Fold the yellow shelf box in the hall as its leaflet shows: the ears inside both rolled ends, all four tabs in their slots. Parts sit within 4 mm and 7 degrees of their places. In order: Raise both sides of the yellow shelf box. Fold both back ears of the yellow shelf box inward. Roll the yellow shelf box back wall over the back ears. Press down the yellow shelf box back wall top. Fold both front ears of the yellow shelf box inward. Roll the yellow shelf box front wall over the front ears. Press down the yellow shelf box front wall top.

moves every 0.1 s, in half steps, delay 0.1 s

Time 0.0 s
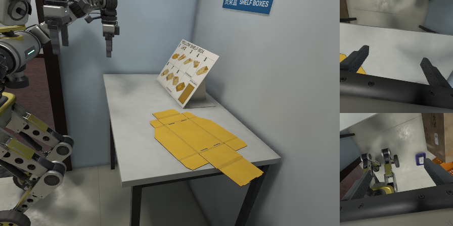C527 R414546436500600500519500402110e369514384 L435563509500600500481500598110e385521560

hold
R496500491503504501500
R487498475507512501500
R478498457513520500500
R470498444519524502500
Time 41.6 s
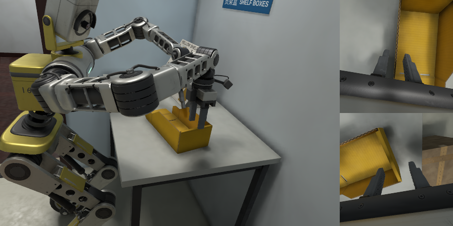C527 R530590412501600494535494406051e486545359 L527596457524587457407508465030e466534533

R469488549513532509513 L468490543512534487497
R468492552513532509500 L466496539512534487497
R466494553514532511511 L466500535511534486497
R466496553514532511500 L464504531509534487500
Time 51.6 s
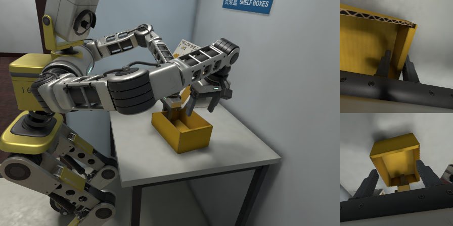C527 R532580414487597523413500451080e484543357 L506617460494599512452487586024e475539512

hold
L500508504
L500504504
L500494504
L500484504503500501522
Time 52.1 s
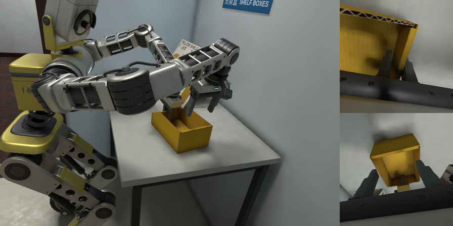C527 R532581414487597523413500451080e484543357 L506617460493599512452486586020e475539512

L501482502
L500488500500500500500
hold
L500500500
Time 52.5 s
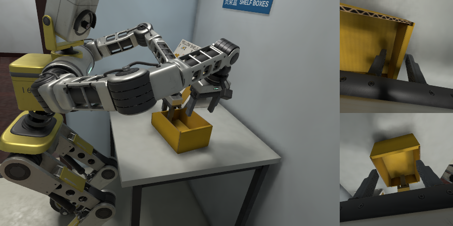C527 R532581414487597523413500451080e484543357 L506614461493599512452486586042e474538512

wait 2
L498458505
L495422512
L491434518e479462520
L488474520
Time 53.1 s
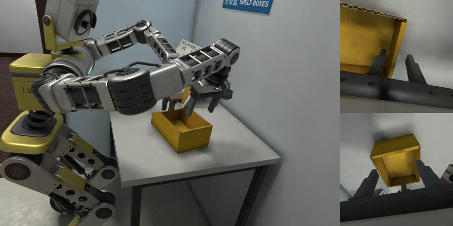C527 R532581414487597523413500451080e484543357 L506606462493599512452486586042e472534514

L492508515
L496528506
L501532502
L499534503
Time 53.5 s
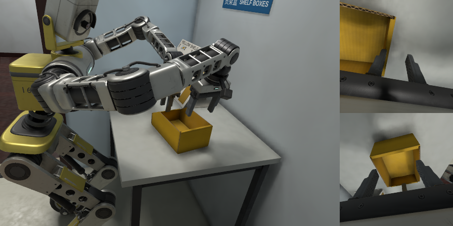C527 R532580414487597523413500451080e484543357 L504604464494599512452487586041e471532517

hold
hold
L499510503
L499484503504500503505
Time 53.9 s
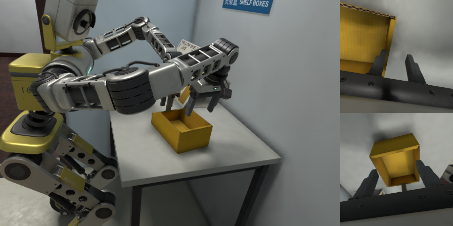C527 R531580414487597523413500451080e484543357 L504605464494599510451488587041e471532518

L499454503
L499430503499500498518
L501426506493500495500e475464517
L502430508487500493521
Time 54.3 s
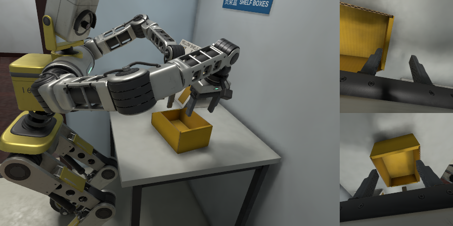C527 R532581414487597523413500451080e484543357 L504594465494599510451488587060e467527520

L502440508485500492500
L502456508487500493500
L500478504493500495500
hold
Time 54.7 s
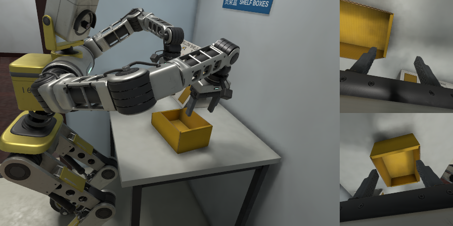C527 R532581414487597523413500451080e484543357 L505583467500600501451499587081e463524526

L500500500
hold
hold
hold
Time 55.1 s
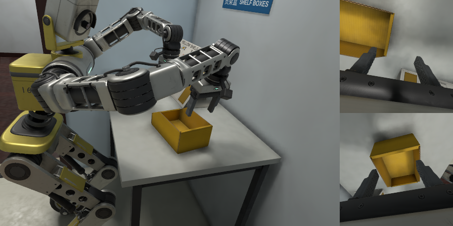C527 R532581414487597523413500451080e484543357 L505583467500600500451500587081e463524526

hold
hold
hold
hold
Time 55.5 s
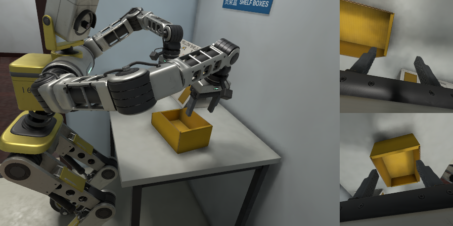C527 R532581414487597523413500451080e484543357 L505583467500600500451500587081e463524526

hold
hold
hold
hold
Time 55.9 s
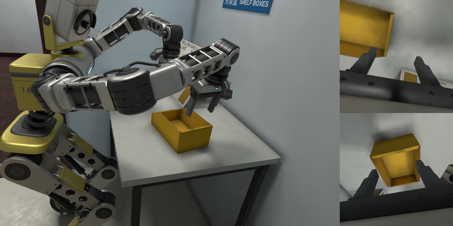C527 R532581414487597523413500451080e484543357 L505583467500600500451500587081e463524526

done
